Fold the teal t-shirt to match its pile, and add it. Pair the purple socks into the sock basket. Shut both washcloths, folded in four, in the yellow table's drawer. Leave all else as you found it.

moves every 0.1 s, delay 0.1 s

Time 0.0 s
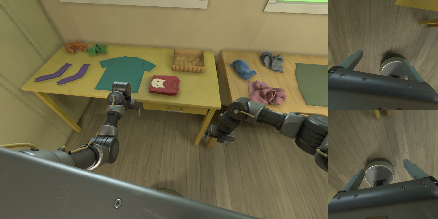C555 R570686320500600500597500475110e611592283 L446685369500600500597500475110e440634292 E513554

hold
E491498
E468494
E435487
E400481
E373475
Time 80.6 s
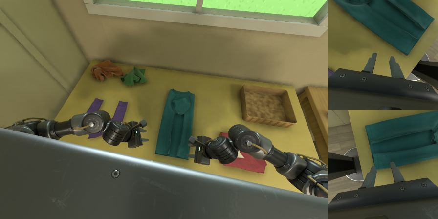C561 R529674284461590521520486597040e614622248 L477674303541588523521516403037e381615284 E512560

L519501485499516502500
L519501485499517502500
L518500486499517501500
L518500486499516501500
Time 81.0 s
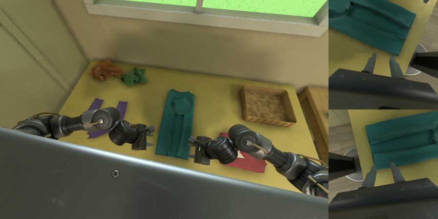C561 R529674284461590521520486597040e614622248 L484674297544589513498515401037e389617290 E512560

L515500488500513501500
L512500490500510501500
L506500494500506501500
hold
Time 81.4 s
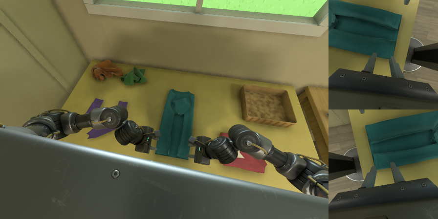C561 R529674284461590521520486597040e614622248 L490674292544590505481515403037e396619294 E512560

hold
hold
L500500500
R500500500500500500497
R499504500499500500500 L502504499499500500500
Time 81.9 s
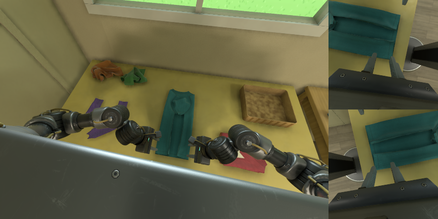C561 R529674284461590521520486597040e614622248 L490674292544590504480514403037e397619295 E512560

R496508500498500500500 L504509498498500500500
R493515499497500501500 L507515497496500500500
R491520499495500501500 L508519496494500501500
R491523499493499501500 L509522495493500502500
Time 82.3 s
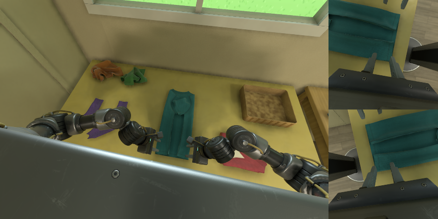C561 R527679284460590518521490597037e613623247 L492679291544590501480510403037e398620294 E512560

R492522500492499502500 L508523495492500502500
R495519499494500501500 L506519496493500501500
R497513499496500501500 L502513498
R499508499499500500500 L500508499
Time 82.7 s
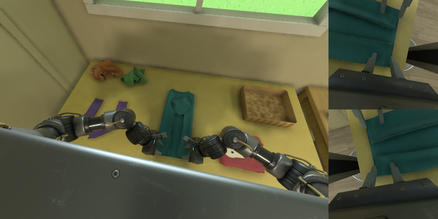C561 R524687283459591509520499598037e608625247 L494687289541591492480500402037e403623293 E512560

R500507500 L499507499
R500506500 L500506500
R501505500 L500504500
L500502500
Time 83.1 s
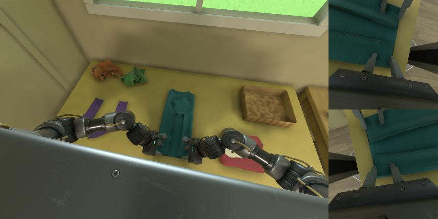C561 R524689284459591509520500598038e608626247 L495689289542591492480500402037e403624292 E512560

L500502500
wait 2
R501502501500500500495 L500502501500500500496
R501502502500500500490 L500502502500500500490
hold
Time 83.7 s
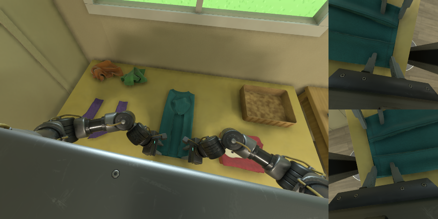C561 R524690284458590509520500598034e608626247 L495690289542590492480500402034e403624292 E512560

R501502503500500499495 L500502503500500501496
L500502503
R501502503500500500494 L500502503500500500494
R501502503 L500502503
